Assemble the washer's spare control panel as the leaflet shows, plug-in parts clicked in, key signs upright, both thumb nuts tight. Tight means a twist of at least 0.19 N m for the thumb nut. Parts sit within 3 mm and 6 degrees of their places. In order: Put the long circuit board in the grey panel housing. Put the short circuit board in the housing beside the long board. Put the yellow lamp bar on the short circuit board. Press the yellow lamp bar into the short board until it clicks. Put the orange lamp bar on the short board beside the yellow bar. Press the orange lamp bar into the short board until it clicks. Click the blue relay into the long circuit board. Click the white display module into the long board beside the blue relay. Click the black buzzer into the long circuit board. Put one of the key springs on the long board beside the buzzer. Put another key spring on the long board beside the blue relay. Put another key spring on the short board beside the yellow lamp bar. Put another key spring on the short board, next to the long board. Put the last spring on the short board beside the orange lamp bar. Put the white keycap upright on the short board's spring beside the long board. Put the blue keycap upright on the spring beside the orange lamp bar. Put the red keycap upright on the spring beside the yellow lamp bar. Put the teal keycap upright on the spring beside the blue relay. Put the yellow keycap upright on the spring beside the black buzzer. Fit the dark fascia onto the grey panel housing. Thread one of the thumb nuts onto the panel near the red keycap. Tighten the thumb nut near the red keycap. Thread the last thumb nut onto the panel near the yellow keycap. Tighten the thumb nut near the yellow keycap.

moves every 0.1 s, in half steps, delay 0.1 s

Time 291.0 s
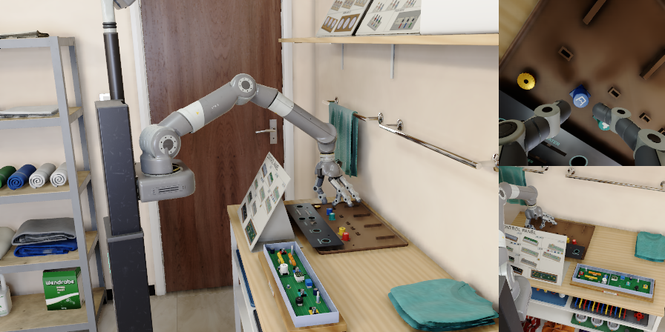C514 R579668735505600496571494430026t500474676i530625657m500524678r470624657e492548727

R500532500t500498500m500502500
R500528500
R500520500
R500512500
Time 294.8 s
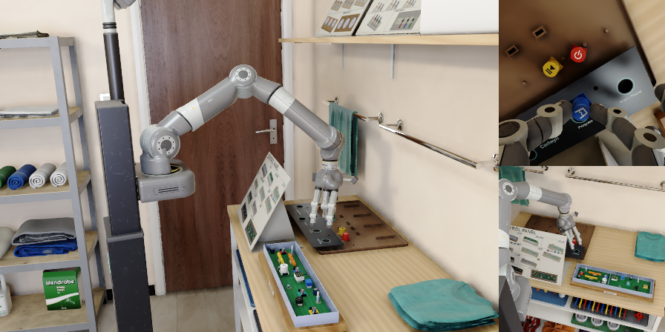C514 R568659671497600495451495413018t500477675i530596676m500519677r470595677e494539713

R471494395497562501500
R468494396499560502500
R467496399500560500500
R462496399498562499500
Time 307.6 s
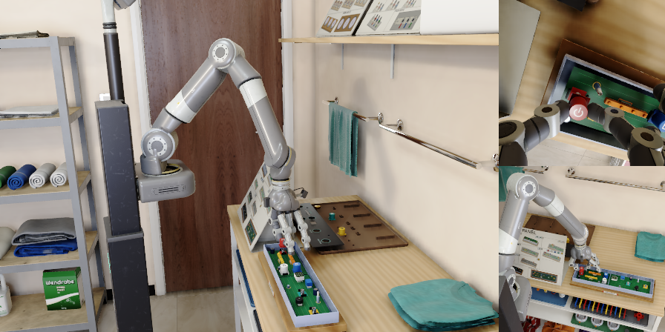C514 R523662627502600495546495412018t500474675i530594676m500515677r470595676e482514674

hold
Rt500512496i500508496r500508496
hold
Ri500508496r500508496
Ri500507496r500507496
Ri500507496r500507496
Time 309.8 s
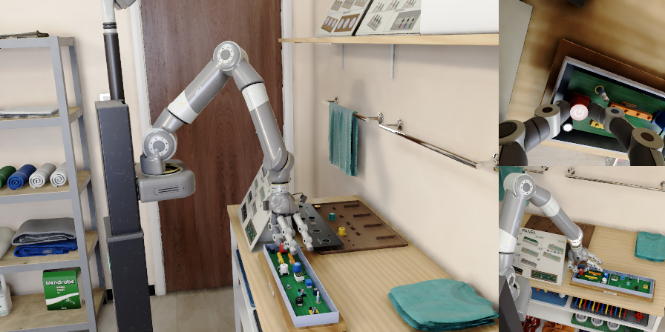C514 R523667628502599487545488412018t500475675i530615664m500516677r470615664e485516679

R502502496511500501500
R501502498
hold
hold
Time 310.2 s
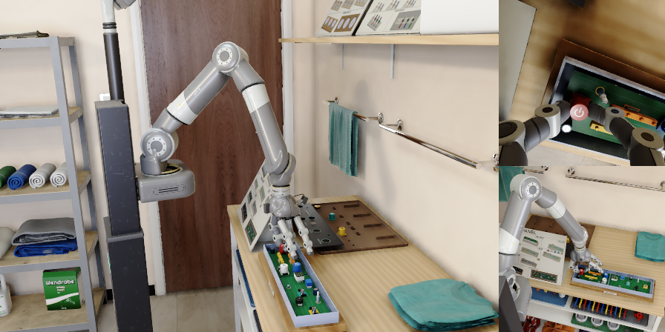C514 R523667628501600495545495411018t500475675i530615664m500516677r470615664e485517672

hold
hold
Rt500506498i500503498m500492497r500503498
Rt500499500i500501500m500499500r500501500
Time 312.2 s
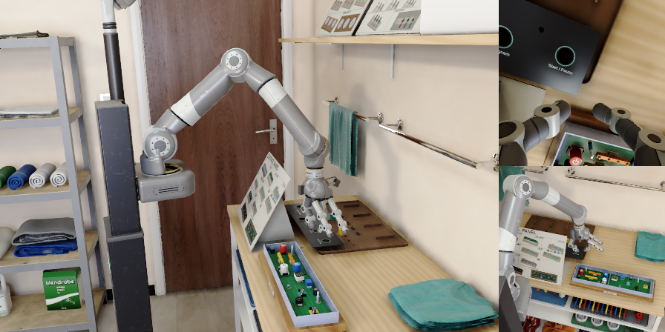C514 R553658642501600495544495410026t500474675i530624658m500524678r470625657e490523688

R539508612
R536508615500502500500
R533510616i500502498
R531510615
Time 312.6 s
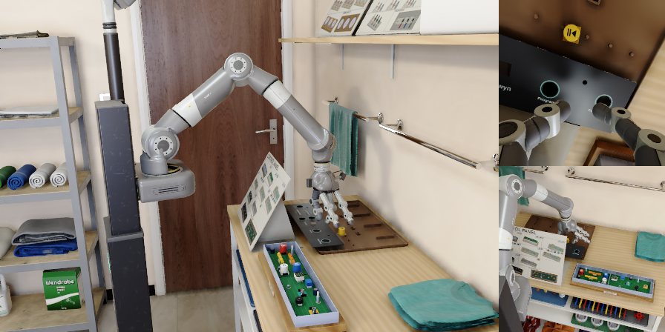C514 R563660670502600494543494410027t500474676i530623659m500524678r470625657e491528701

R530508613501500498500
R532508613
R530508608501502498500
R528510598
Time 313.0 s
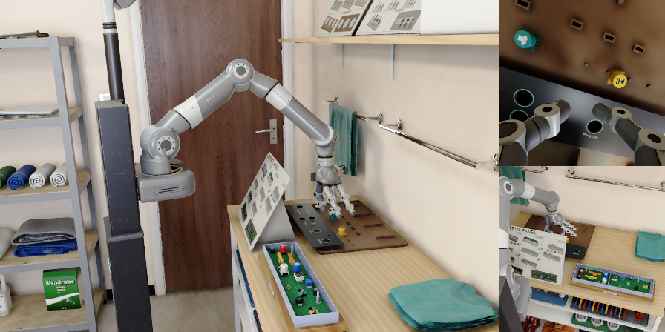C514 R571661696502600494542494409026t500474676i530623659m500524678r470624657e491534714

R526514582
R524516564i500503497
R519518546
R515516531
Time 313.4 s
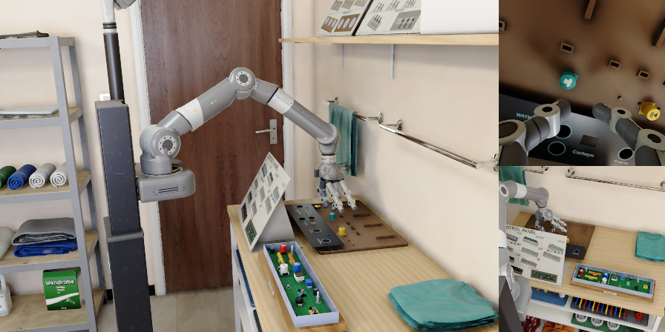C514 R576664715502600494541494409026t500474676i530623659m500524678r470624657e492542722

R510510518
R507506510
R503504503
R501502503
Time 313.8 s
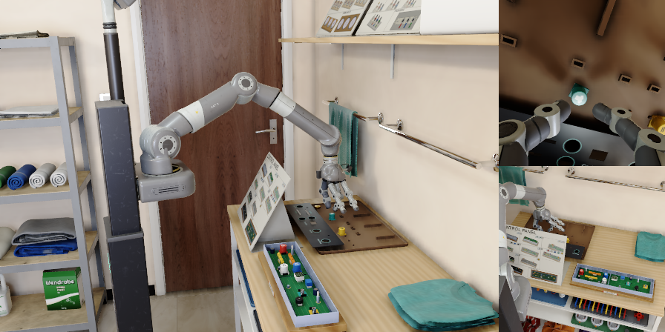C514 R579667719502600494541494409026t500474676i530622659m500524678r470624657e493546724

hold
hold
hold
hold
R500514500500494500500t500498500m500503500
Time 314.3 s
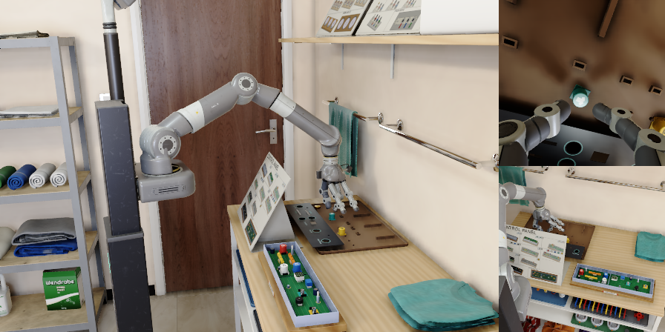C514 R579667720503600494541494409026t500474676i530622659m500524678r470624657e493547724

R502526501500488500500
R503532499
R501528498500496500500
R498522499
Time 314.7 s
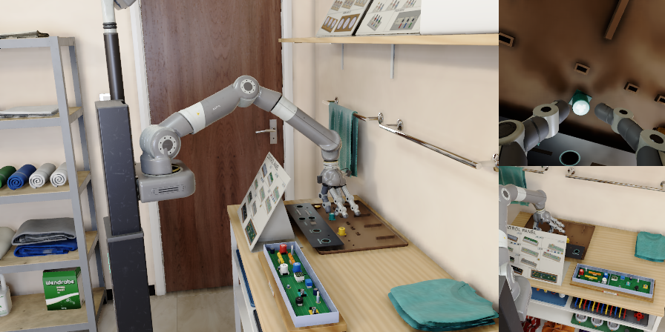C514 R579673720503600494546494412031t500472676i530622659m500526678r470624657e495549723

R500512500
R500504500
hold
R500500500
hold
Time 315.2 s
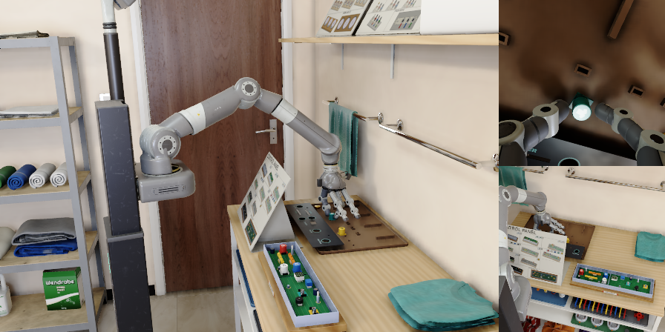C514 R579675720503600495547494412031t500472676i530622659m500526678r470624657e495551723

Rt500505500i500502498m500496500
Rt500506500
Rt500506500m500496500
Rt500506500m500496500
Rt500506500m500496500
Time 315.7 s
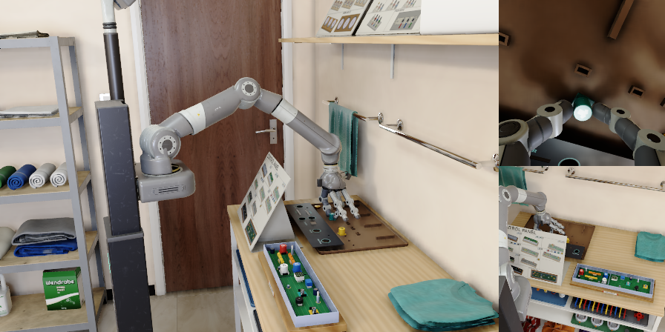C514 R579675720503600495547494412022t500477676i530621660m500523678r470624657e495551723

Rt500502499m500497499
Rt500506497i500501499m500490496r500497502
Rt500509496i500497503m500484494r500493506
Rt500511496i500493506m500483494r500493506
Rt500511496i500492506m500483494r500492506
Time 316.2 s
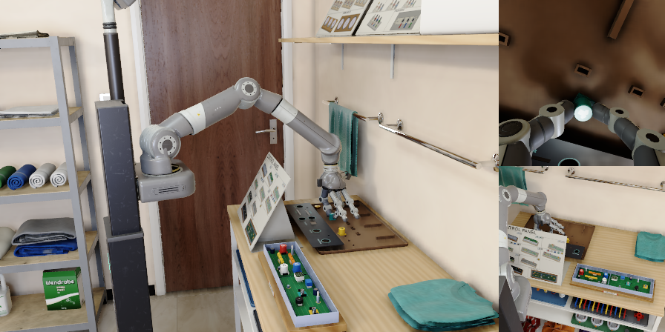C514 R579675720503600495547494412018t500479676i530620661m500521677r470621660e495551723

Ri500492506r500492506
Ri500494504r500492506
Ri500494504r500492505
R500498500r500492505
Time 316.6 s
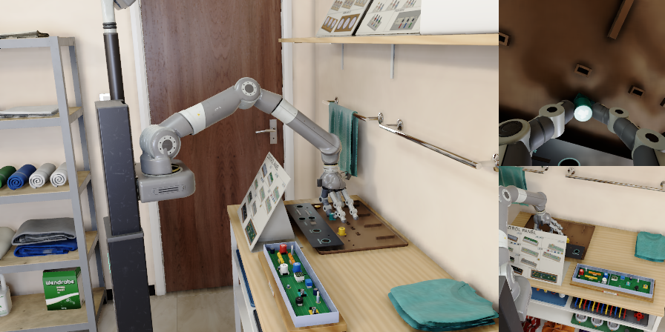C514 R579675720503600495547494412018t500480676i530611668m500521677r470612667e495551723

R500484500i500495503r500494504
R499468497r500493504
R493448481500494500500i500497502r500496502
R486440458500488500500i500497502
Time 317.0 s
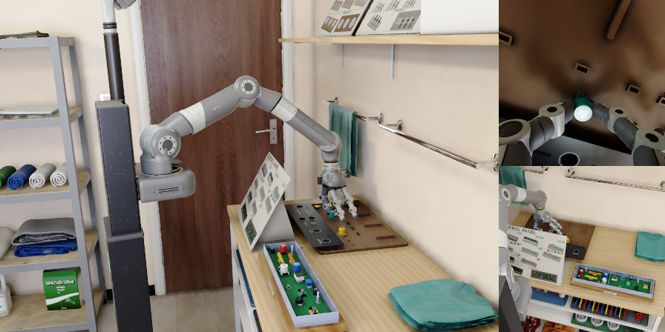C514 R579673720503600495547494412018t500480676i530606672m500521677r470604672e494549723

R478454422500478500500i500498501r500498501
R469480394499466502500i500500499r500497501e494446447
R464490380499462502500i500500499e498450437
R464490380500464500500i500498501r500497501e497452428
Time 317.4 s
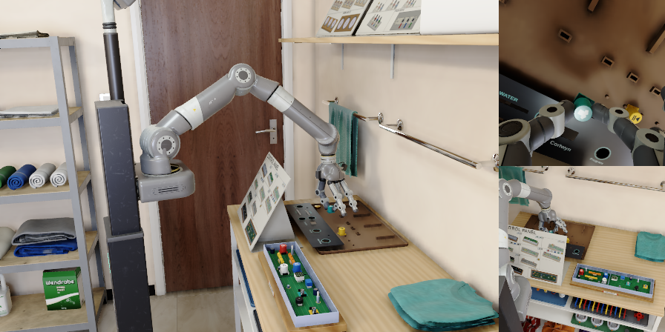C514 R574663704504600495562493422018t500480676i530602673m500521677r470599675e492536715

R464490380500464500500i500494503r500497501
R464490380499464502500
R464490380499464502500
R463490382499462502500i500497501
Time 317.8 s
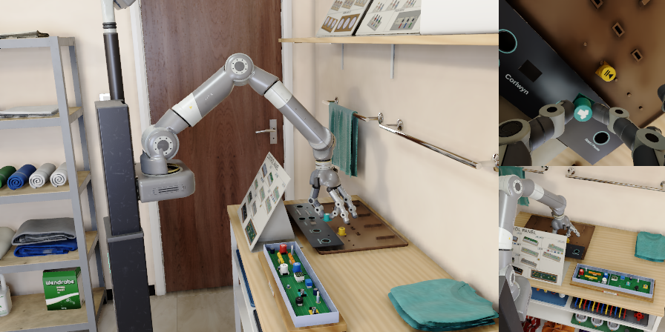C514 R567661677506600496582493442018t500480676i530598675m500521677r470595676e491526698

R464490382499464502500
R464490380499464502500
R464492380502464501500
R464494380502464501500
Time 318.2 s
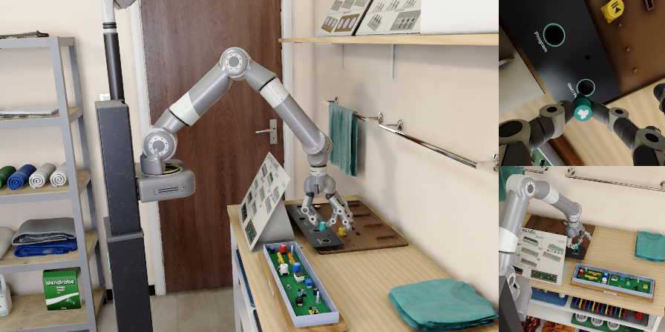C514 R559658650506600498595494468018t500480676i530595676m500521677r470595676e489521679

R464496380500464500500
R464498380500464500500
R464498380500464500500
R463500380500462500500
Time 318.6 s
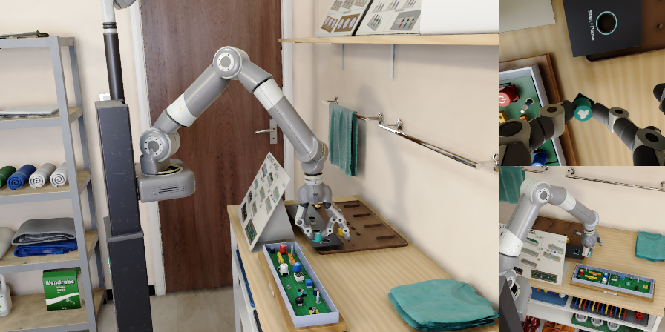C514 R551658624506600500600494496018t500480676i530595676m500521677r470595676e485519659

R464500380500462500500
R466500381500464500500
R466498381498464499500
R464500382498464499500
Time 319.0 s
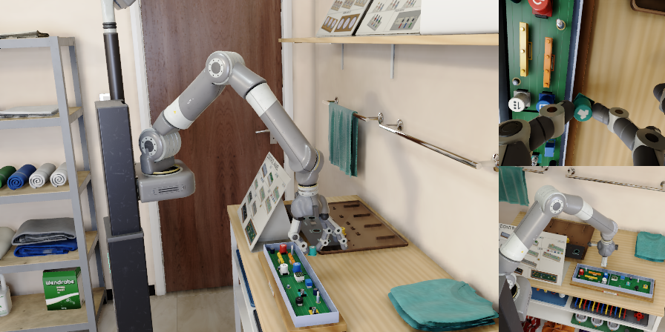C514 R543657597506600502596494526018t500480676i530595676m500521677r470595676e481522641

R465500388500466500500
R469504398500470500500
R475508416498478499500
R480512434498486499500
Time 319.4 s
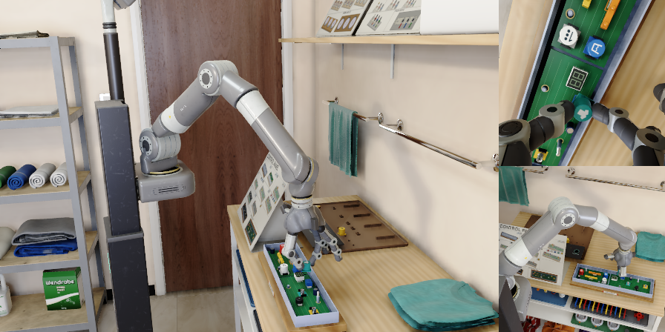C514 R535658572505600503586494550018t500480676i530595676m500521677r470595676e476529625

R486514454
R492516470
R495512482
R497506492
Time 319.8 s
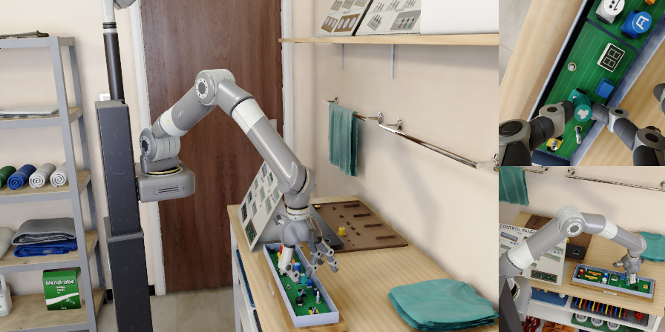C514 R532660561505600504583494556018t500480676i530595676m500521677r470595676e474534618

R498502495
R499500497500498500500
hold
R500500500
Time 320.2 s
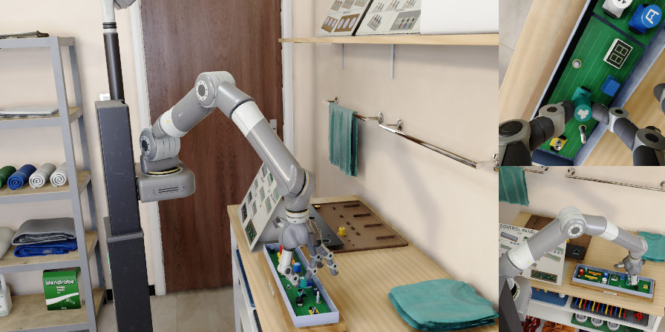C514 R531662559505600503583494556018t500480676i530595676m500521677r470595676e474536617

hold
hold
R501502498504498500500
R499508497509494500500
R499516497513492501500
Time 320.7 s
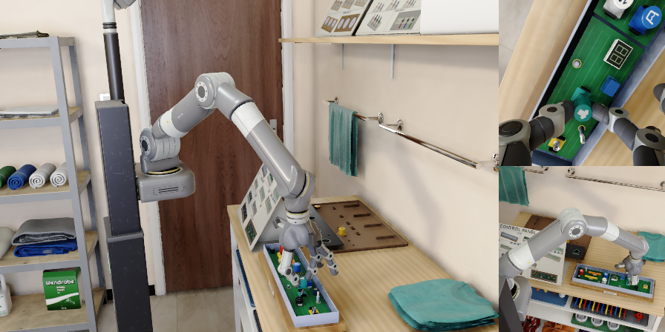C514 R531662559505600506582493557018t500480676i530595676m500521677r470595676e474536616

R499520497516492503500
R499518497511494501500
R501514498
hold
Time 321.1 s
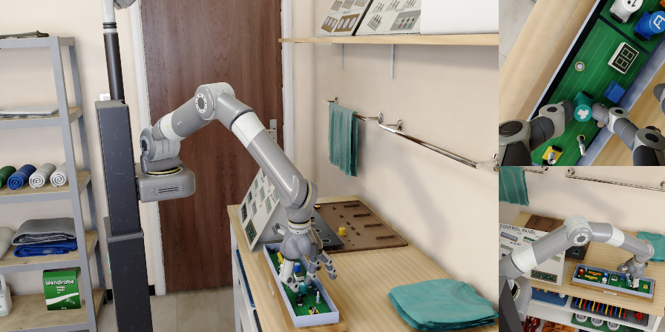C514 R531666558503599514579488560018t500480676i530595676m500521677r470595676e474543611

R501500498496500500500
R500502500489500499500
R500504504486500498500
R499502506487500499500
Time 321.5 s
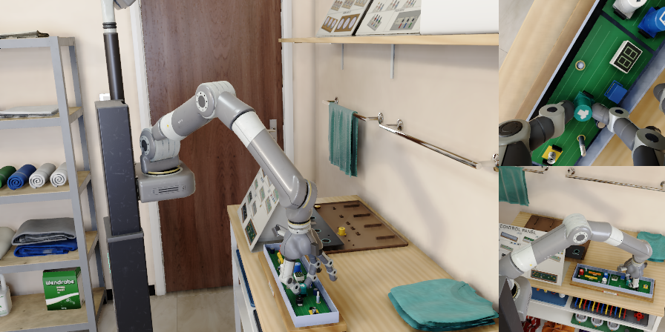C514 R531667558504599509579491561018t500480676i530595676m500521677r470595676e474542612

R498502505490500498500
R499502502494500499500
hold
hold
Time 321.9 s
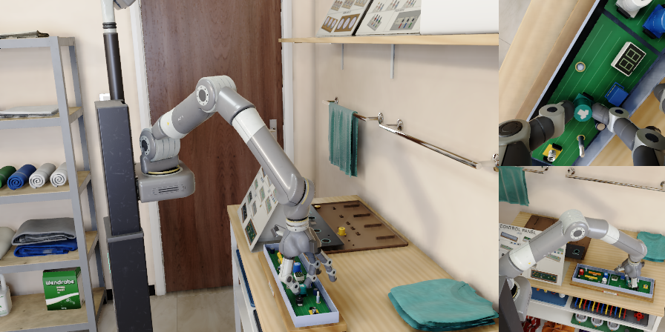C514 R531668559505600503579494561018t500480676i530595676m500521677r470595676e475539615

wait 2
Rt500506498m500491497
Rt500501500m500499500
Rt500498500m500501500
Rt500497500m500502500
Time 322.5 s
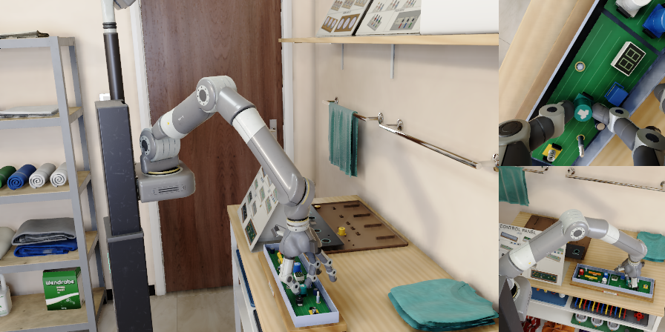C514 R531668559505600503579494561020t500479676i530595676m500522678r470595676e475539615

Rm500502500
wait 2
Rm500499500
R500492500
R500476500
R503458512t500498500i500508496r500509496
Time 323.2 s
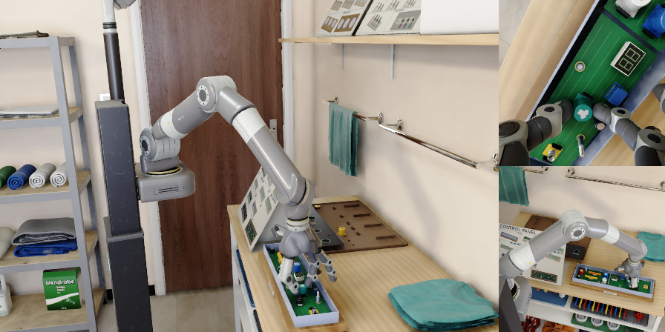C514 R531667559505600503579494561024t500476676i530595676m500523678r470595676e475538615

R513446534500498500500i500519490r500517491
R527456565500496500500t500498500i500520488m500501500r500517490
R540482595500494500500i500515490r500516489
R547500614502492501500t500499500i500510492r500514490
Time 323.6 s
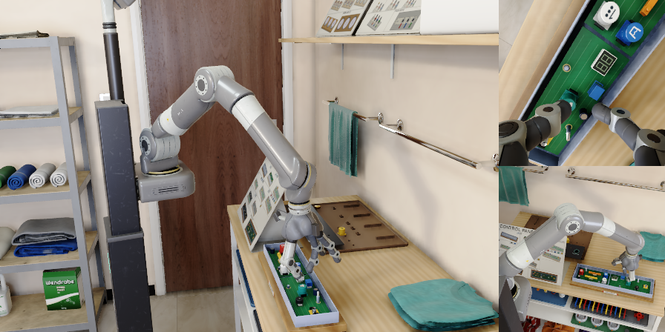C514 R534657567506600503578494563025t500475676i530613667m500523678r470609669e474531621

R552504618502492501500i500511491r500510492e530482560
R550504617500492500500r500506495e532484561
R549504619499492502500
R550502617500492500500
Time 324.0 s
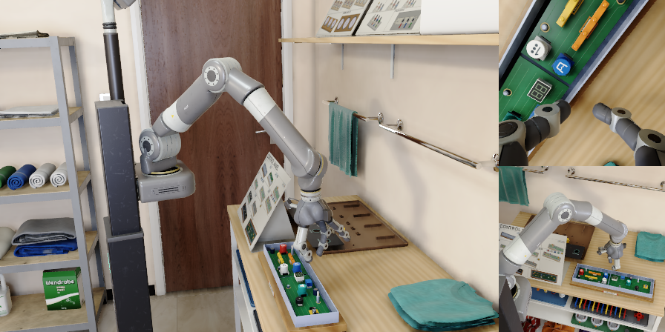C514 R545658592505600504574494567027t500474676i530623658m500524678r470623659e480526634

R550502617502492501500r500501499
R548502616502492501500
R550502617500492500500
R550502617500494500500
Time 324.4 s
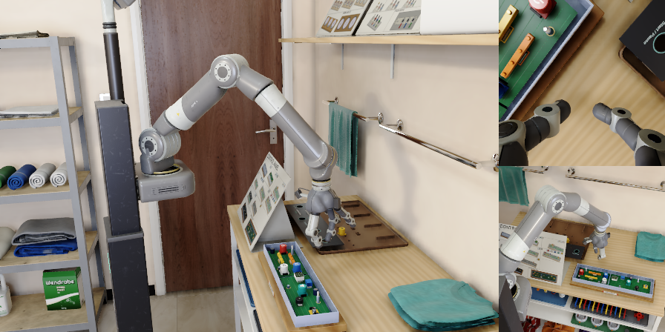C514 R556658619504600504570494571027t500474676i530624657m500524678r470624657e485524646

R550504617500494500500
R548506616500492500500
R550510617501492498500
R550512613501492498500
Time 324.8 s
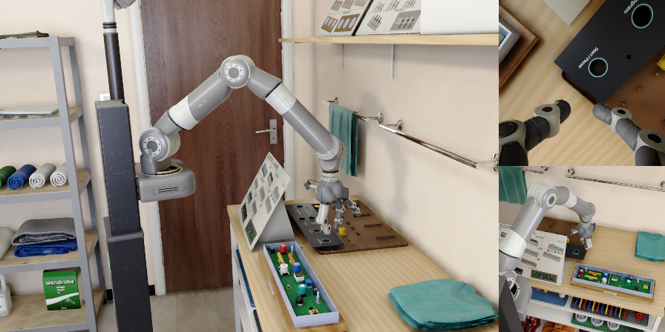C514 R567659645504600504566495575027t500474676i530624657m500524678r470625657e492526659

R545516608502492501500
R540516595502494501500
R532518578501496498500
R524520559
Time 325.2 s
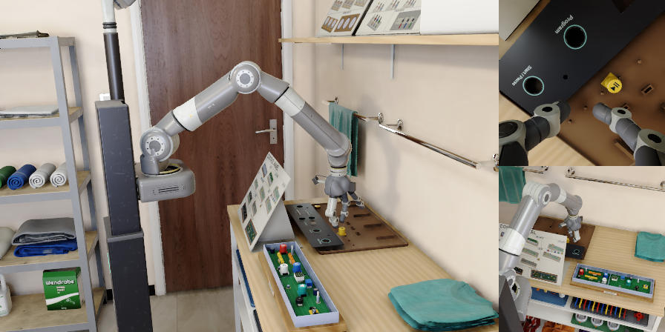C514 R578663669503600505562494579027t500474676i530624657m500524678r470625657e498532670

R517518541
R511514525
R505510513
R504504506
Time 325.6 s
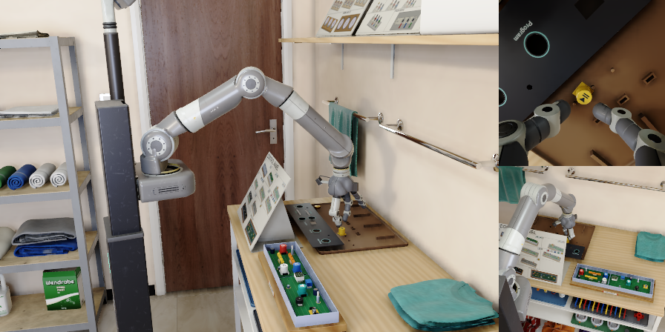C514 R582667679503600505561494579027t500474676i530624657m500524678r470625657e501537676

R503502503
hold
hold
hold
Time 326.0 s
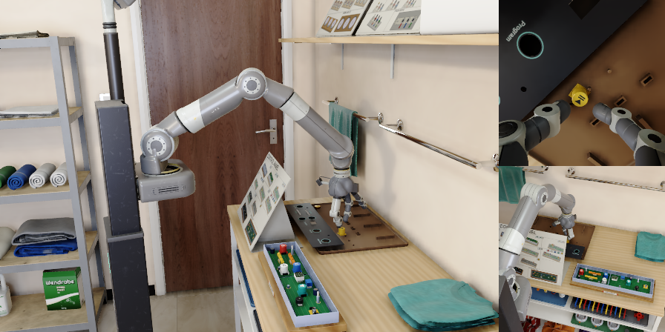C514 R582668680504600505561494579027t500474676i530624657m500524678r470625657e502538676

hold
R500506500500504500500t500498500m500502500
R497514501500510500500
R497522501500512500500
R499526502500510500500
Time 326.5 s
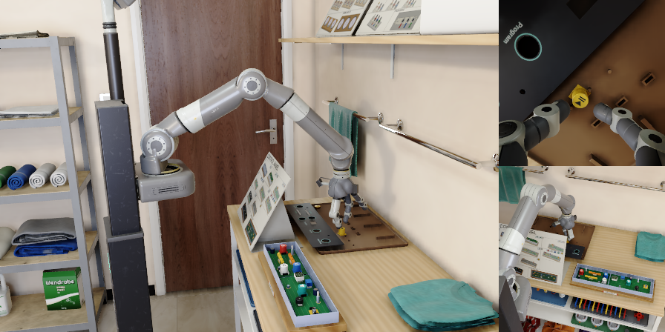C514 R582668680504600505563494578028t500473676i530624657m500525678r470625657e502538676

R500526500
R500522500
R500512500
R498506499
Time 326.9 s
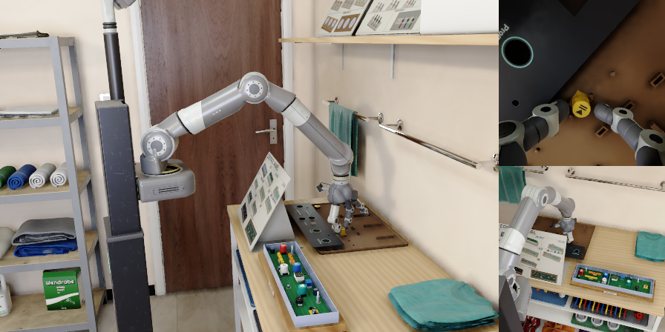C514 R582674680504600505567494574030t500472676i530624657m500526678r470625657e504542677

R498504499
hold
hold
hold
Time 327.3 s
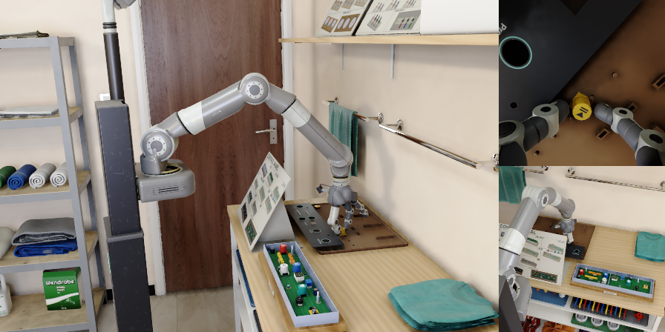C514 R582675680504600505567494574030t500472676i530624657m500526678r470625657e504542677

Rt500506500m500495500
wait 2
Rt500506500m500495500
Rt500501500m500499500
Rt500505498i500499501m500493498r500498502
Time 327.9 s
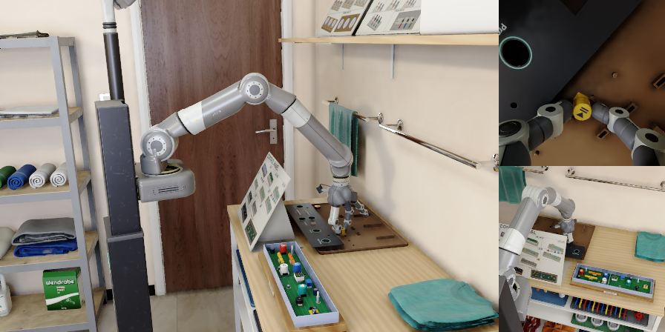C514 R582675680504600505567494574020t500478676i530624657m500521678r470625657e504542677

Rt500508496i500495504m500487495r500493506
Rt500512495i500491507m500482493r500493506
Rt500511496i500492506r500492506
Ri500492506m500482493r500492506
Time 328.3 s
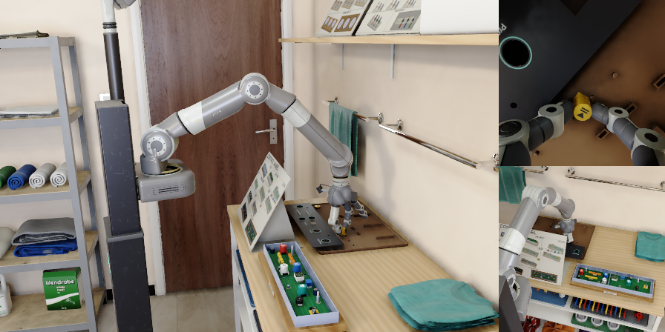C514 R582675680504600505567494574018t500479675i530618663m500520678r470619662e504542677

Ri500492505r500492506
Ri500492505r500492505
Ri500492505r500492505
R500492500i500492505r500492505
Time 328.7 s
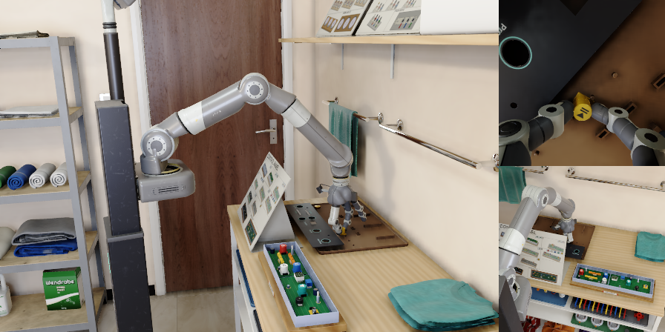C514 R582675680504600505567494574018t500479675i530608669m500520678r470608669e504542677

R500476500i500492505r500492505
R497456492500506500500i500492504r500493504
R493440477500516500500
R486444454500532500500
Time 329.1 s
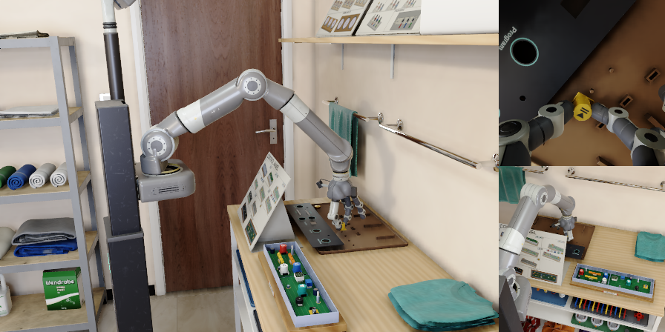C514 R581669679505600505570494571018t500479675i530598675m500520678r470600675e502539677

R478466428500550500500i500497501r500498501
R473482415500558500500
R473486411500560500500
R473486411501562503500
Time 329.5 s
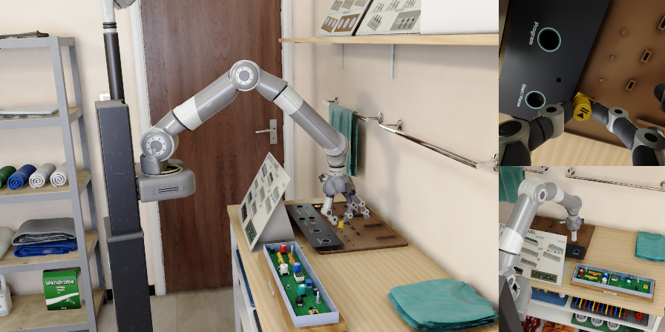C514 R576661663507600502592493540018t500479675i530595676m500520678r470598675e497530674

R472486412501562503500
R472488412500560500500
R473490411498560499500
R473492411499560502500
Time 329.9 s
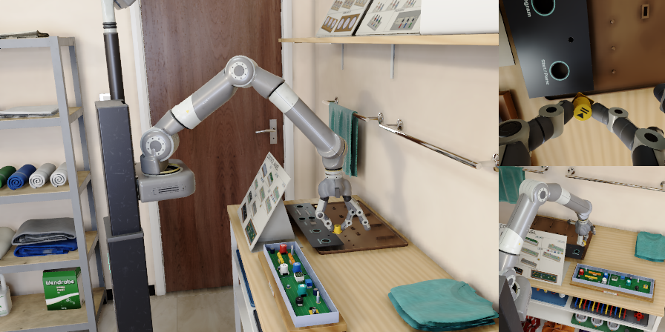C514 R570658643507600500599493492018t500479675i530595676m500520678r470598676e494527670

R472496412499560502500
R473498411498560499500
R471498410498560499500
R471498410500560500500
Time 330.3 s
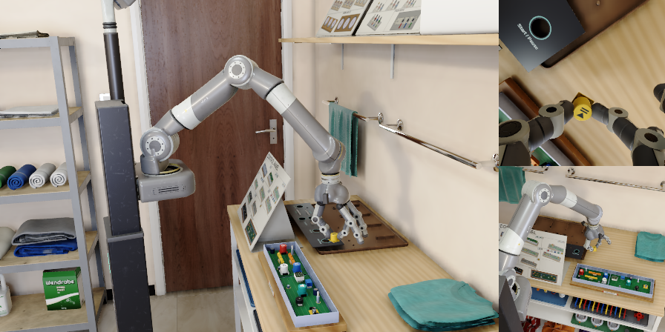C514 R564658623506600496585493448018t500479675i530595676m500520678r470598676e494527667

R473500411500560500500
R473500411498560499500
R473498411498562499500e515524482
R472500412500560500500e515528481
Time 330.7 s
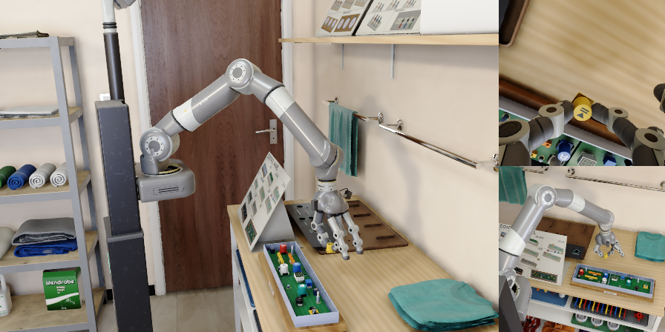C514 R558657605504600495556493418018t500479675i530595676m500520678r470598676e496531662

R474500411500560500500
R473500411498560499500
R473500411498560499500
R473500411498560499500
